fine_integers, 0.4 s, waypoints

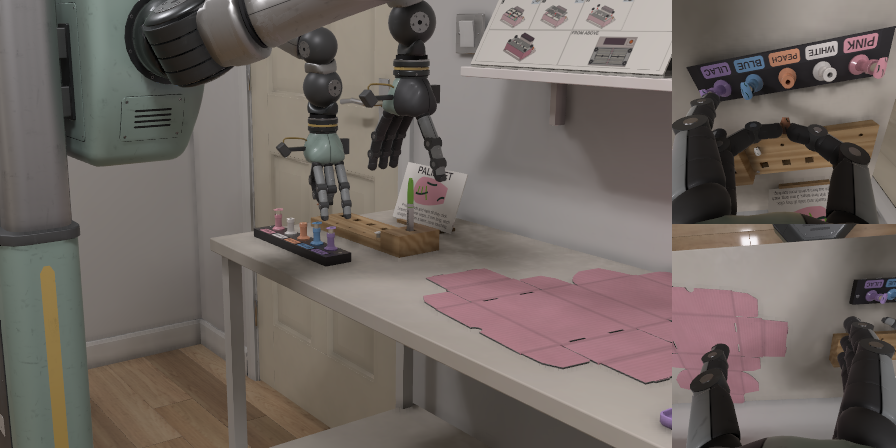R 463 -225 208, 0 0 -100, -1 100 0, 126, tips 0 -75 145, 23 74 147, 0 74 147, -23 74 147. L 488 79 85, -1 0 -100, 26 97 0, 4, tips 0 12 129, 23 -78 145, 0 -9 130, -23 -78 145. Base. Camera -445 -1340 448, 55 80 -23, 83 -56 -1
46263,-22526,20813,82,-31411,-25,12610,0,-7534,14508,2303,7371,14671,0,7370,14671,-2303,7370,14671,48849,7934,8550,-4059,-31060,57,358,0,1217,12879,2303,-7791,14528,0,-911,13047,-2303,-7787,14522,0,0,0

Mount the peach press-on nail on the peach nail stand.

46285,-22530,20802,83,-31411,-10,12610,0,-7528,14510,2303,7360,14675,0,7360,14675,-2303,7360,14675,45125,8982,7855,-450,-31269,33,37,0,773,12640,2303,-7779,14536,0,-287,12698,-2303,-7775,14530,-8,-13,1
